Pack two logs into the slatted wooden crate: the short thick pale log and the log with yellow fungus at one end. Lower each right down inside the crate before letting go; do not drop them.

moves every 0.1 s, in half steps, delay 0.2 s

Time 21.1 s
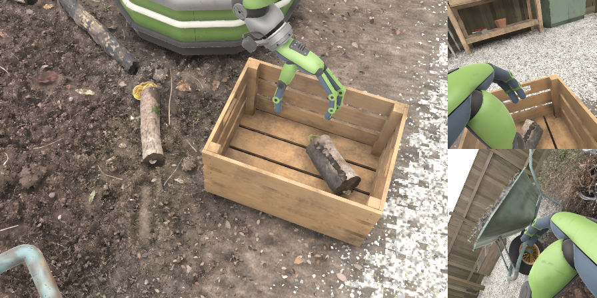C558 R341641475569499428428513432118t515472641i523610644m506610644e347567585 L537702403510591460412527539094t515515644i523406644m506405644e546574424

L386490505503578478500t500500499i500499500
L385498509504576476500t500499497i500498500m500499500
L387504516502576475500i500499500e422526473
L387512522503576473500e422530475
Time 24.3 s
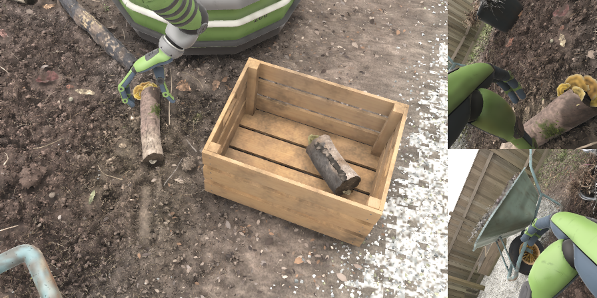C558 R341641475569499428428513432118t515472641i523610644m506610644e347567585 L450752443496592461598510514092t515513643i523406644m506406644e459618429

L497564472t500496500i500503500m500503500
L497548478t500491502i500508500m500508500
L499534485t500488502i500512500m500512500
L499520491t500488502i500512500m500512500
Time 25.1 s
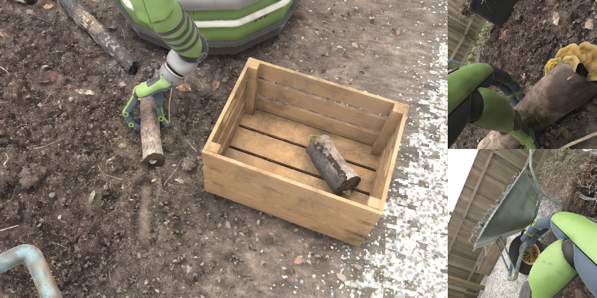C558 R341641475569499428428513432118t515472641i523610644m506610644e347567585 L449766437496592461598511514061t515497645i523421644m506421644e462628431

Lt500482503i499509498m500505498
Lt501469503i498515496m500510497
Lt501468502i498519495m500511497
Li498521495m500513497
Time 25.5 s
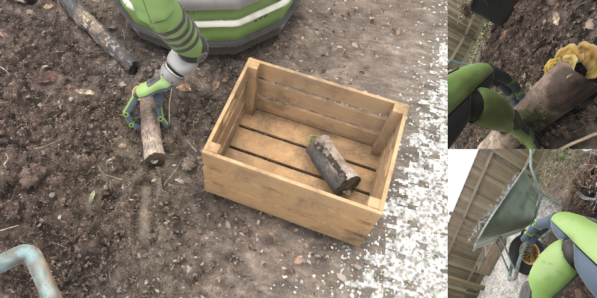C558 R341641475569499428428513431118t515472641i523610644m506610644e347567585 L449766437496592461598511514056t515492647i523421644m506421644e462628431

hold
L500488500i499522495
L500466500
L502434501
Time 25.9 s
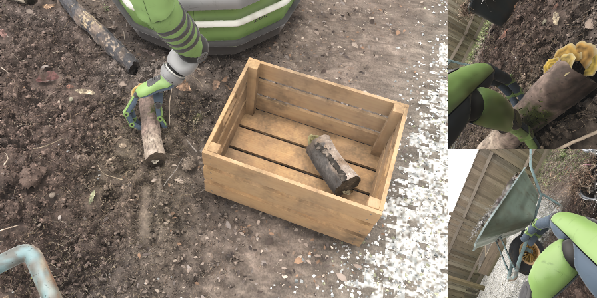C558 R341641475569499428428513431118t515472641i523610644m506610644e347567585 L450766437496592461598510514053t515489648i523421644m506421644e462628431

L503400499
L510372497
L518352491
L530342485
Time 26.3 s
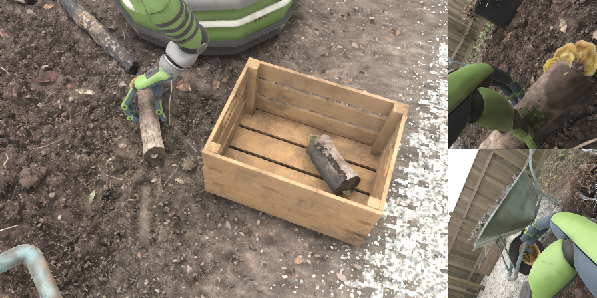C558 R341641475569499428428513431118t515472641i523610644m506610644e347567585 L450753437496592461598510514053t515489648i523421644m506421644e460616428

L545342480
L562348473
L577360467500498500500
L596374459499492502500
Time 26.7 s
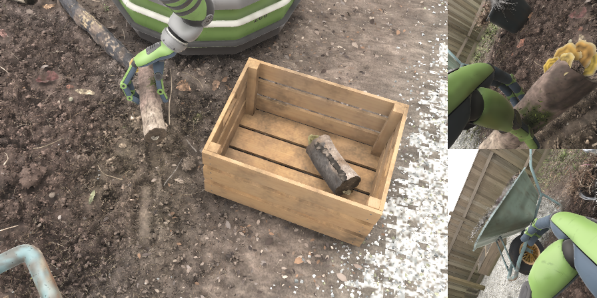C558 R341641475569499428428513431118t515472641i523610644m506610644e347567585 L456728434496592461598510514053t515489648i523421644m506421644e462593422

L612392452499484504500t502475500
L626410446499478508500
L636430441499474510500
L642448437502472507500
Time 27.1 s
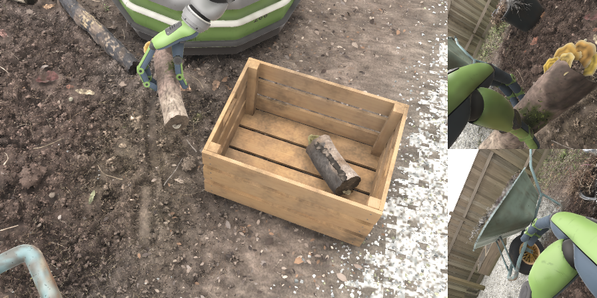C558 R341641475569499428428513431118t515472641i523610644m506610644e347567585 L473709426497592461597512520053t515489648i523421644m506421644e475575419

L645462434503470503500
L646476432508468494500
L647488430512466485500
L644498431514466477500e534468505
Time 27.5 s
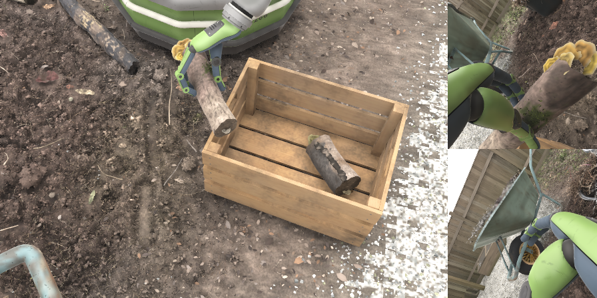C558 R341641475569499428428513431118t515472641i523610644m506610644e347567585 L497702416501593462592514536053t515489648i523421644m506421644e492568416

L640506432514466473500
L630510437511468474500
L614512444508472477500
L594512454504480482500
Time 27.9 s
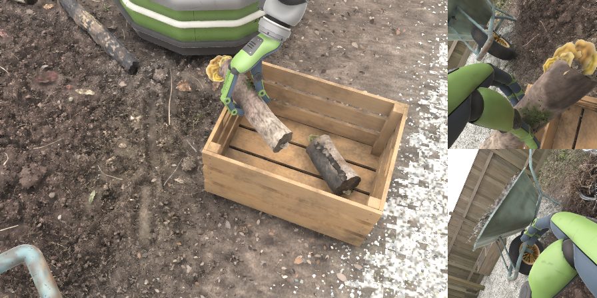C558 R341641475569499428428513431118t515472641i523610644m506610644e347567585 L521703405519594472584499553053t515489648i523421644m506420644e498564417

L573510466503488486500t502476501
L550508477
L529502489
L512500496
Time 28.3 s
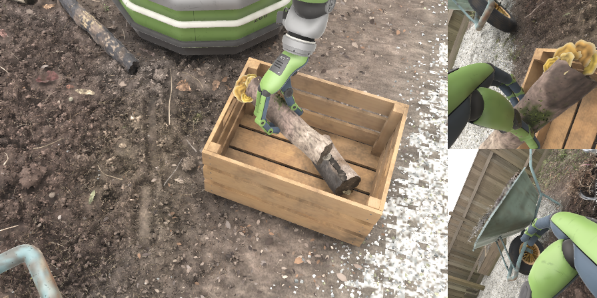C558 R341641475569499428428513432118t515472641i523610644m506610644e347567585 L535705399530592476579490561052t516488648i523421644m506421644e501565416

hold
hold
hold
L497522501
L497550501
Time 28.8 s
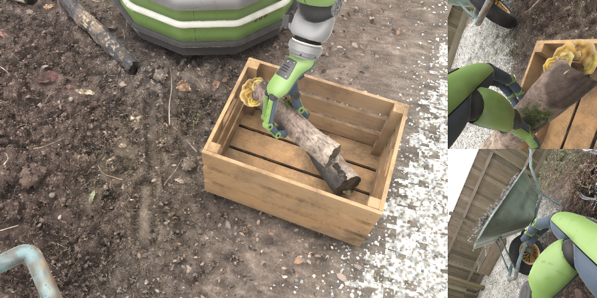C558 R341641475569499428428513432118t515472641i523610644m506610644e347567585 L536706398530592476579490561052t516488648i523421644m506421644e501566416

L499590502
L502618501e503620484
Re500500500 L499636502e504638489
L499644502e503646497
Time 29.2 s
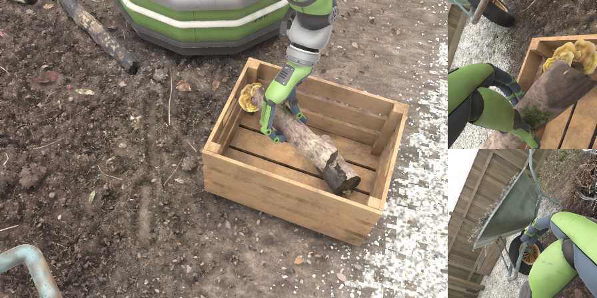C558 R341641475569499428428513432118t515472641i523610644m506610644e347567585 L536715398531592476579490561052t516488648i523421644m506421644e502578414

L497642501e507638504
L499636502
L499624502
L499610502
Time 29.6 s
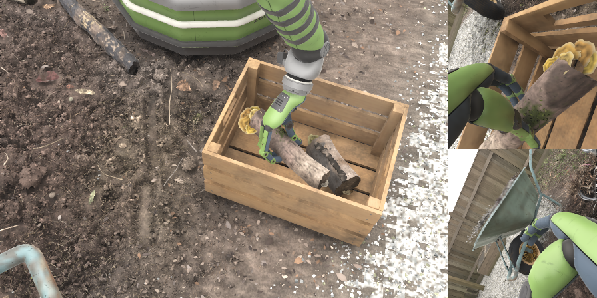C558 R341641475569499428428513432118t515472641i523610644m506610644e347567585 L536738398531592476579490561052t516488648i523421644m506421644e503601414

L497590501t500478500m500513497
L497572501
L499552502
L500536500
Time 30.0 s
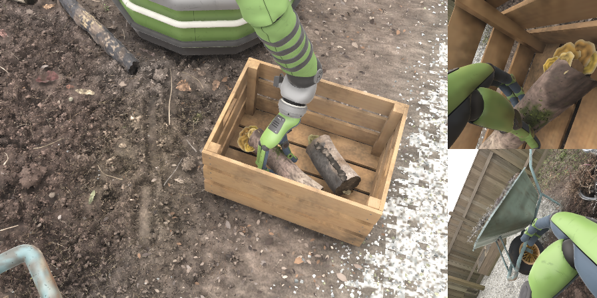C558 R341641475569499428428513432118t515472641i523610644m506610644e347567585 L536757398530592476579490561052t516488648i524421644m506421645e505616417

L500520500
hold
hold
hold
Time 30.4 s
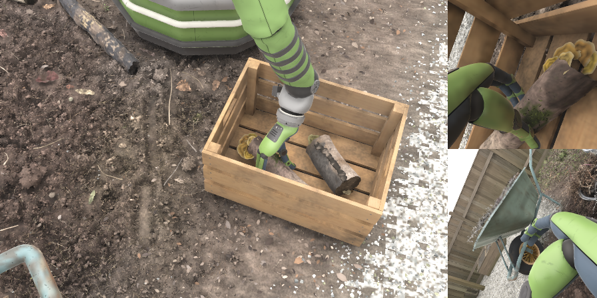C558 R341641475569499428428513432118t515472641i523610644m506610644e347567585 L536763398530592476579490561052t516488648i524421644m506421645e506621419

Lt501483500i498516497m500509498
L500500500t500494500i499505499m500503499
Lt500500501i500499500m500499500
Lt500500501m500499500
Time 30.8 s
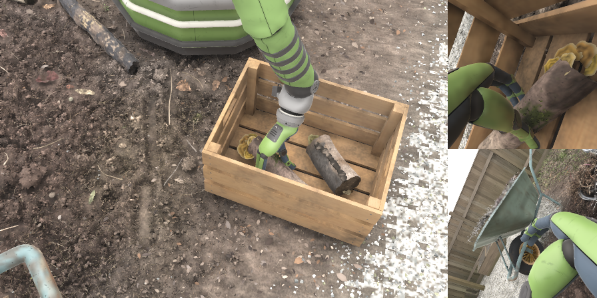C558 R341641475569499428428513431118t515472641i523610644m506610644e347567585 L536763398530592476579490561054t515490648i523421644m506421645e506621419

Lt500501500i500498500m500498500
L500500500i500498500m500498500
Lt500506499i500494500m500494500
Lt500514496i500491499m500492499
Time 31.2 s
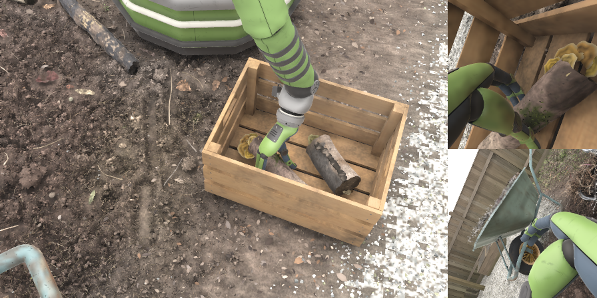C558 R341641475569499428428513432118t515472641i523610644m506610644e347567585 L536763398530592476579490561058t515492648i523419644m506418645e506621419

Lt500516495i500493499
L500496500t500510497i500497500
L498480499t500503499
L499460497
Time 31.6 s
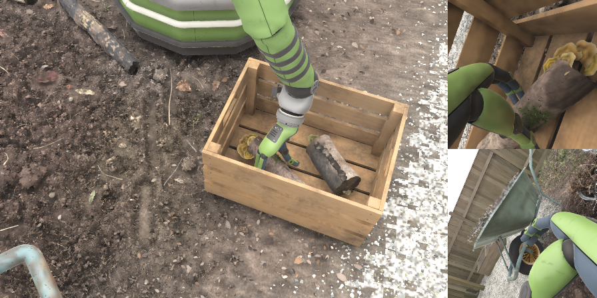C558 R341641475569499428428513432118t515472641i523610644m506610644e347567585 L536763398530592476579490561081t515506644i523410643m507411644e506621419

L497434497m500501500
L496416499
L498394499
L500378500t500504499i500496500m500496500
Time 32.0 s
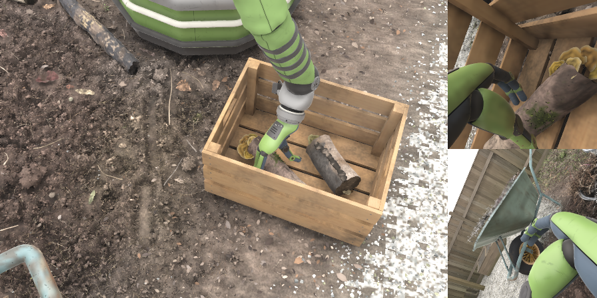C558 R341641475569499428428513431118t515472641i523610644m506610644e347567585 L536756398530592476579490561082t515507644i523411644m507410644e505613417

L500368500t500508502i500491500m500491500
L500364500t500508500e480376489
L500364500t501501500
L502364501499500502500t500504497
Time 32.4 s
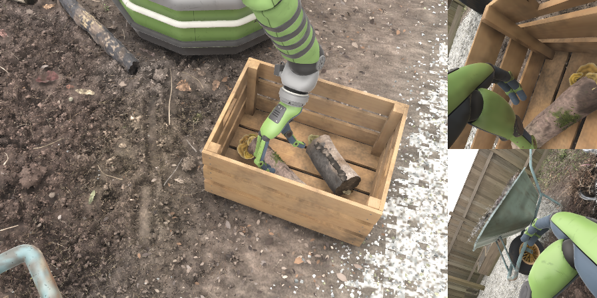C558 R341641475569499428428513431118t515472641i523610644m506610644e347567585 L535737398530592476579490561091t515511646i523405644m507405644e503594414

L502364501496502507500
L502366501492502512500t500502499
L505378504489504513500t500502498
L503392503489502513500t500502498
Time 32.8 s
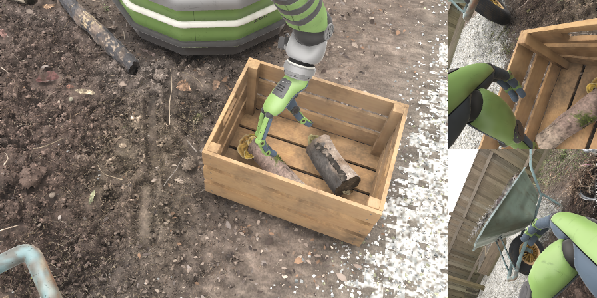C558 R341641475569499428428513431118t515472641i523610644m506610644e347567584 L535715398529592474579492561098t515515645i523402644m507402644e503574415

L503414503492502510500
L502434501496502507500
L502460501
hold
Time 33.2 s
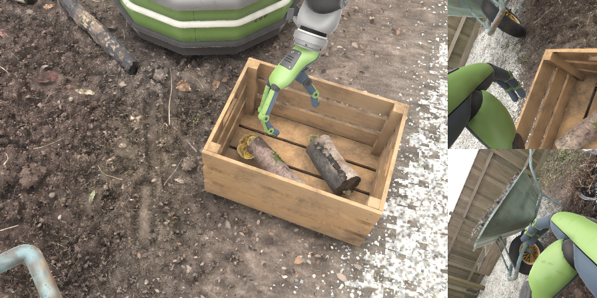C558 R341641475569499428428513431118t515472641i523610644m506610644e347567585 L536698398522592469580501560099t515517643i523402644m507402644e507560418

L502494501499500502500
hold
hold
L499498502
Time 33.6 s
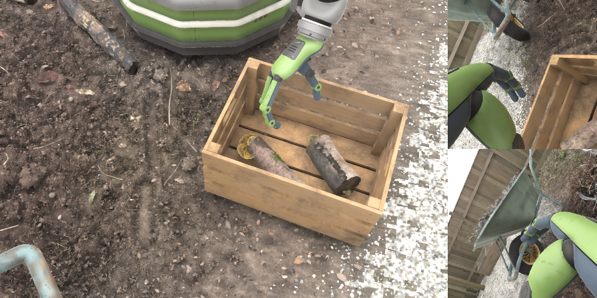C558 R341641475569499428428513431118t515472641i523610644m506610644e347567584 L536694398521593468581502559099t515517643i523402644m507402644e507558419

hold
hold
hold
hold
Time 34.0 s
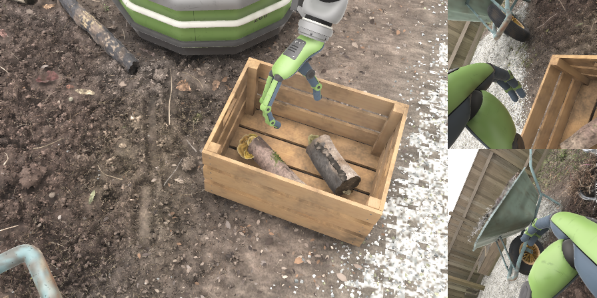C558 R341641475569499428428513432118t515472641i523610644m506610644e347567584 L535694398520593468581502559099t515517643i523402644m507402644e507558419

hold
hold
hold
hold
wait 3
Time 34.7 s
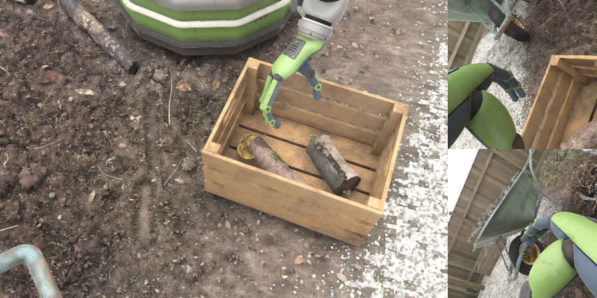C558 R341641475569499428428513432118t515472641i523610644m506610644e347567584 L535694398520593468581502559099t515517643i523402644m507402644e507558419

hold
hold
hold
hold
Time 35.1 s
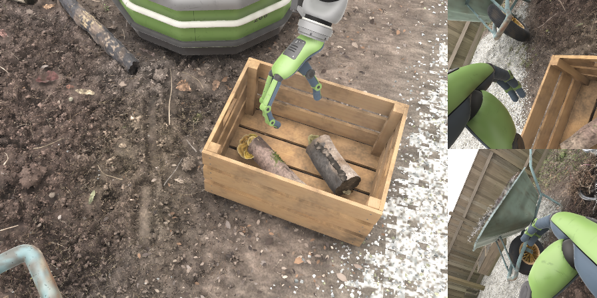C558 R341641475569499428428513432118t515472641i523610644m506610644e347567584 L535694398520593468581502559099t515517643i523402644m507402644e507558419

done
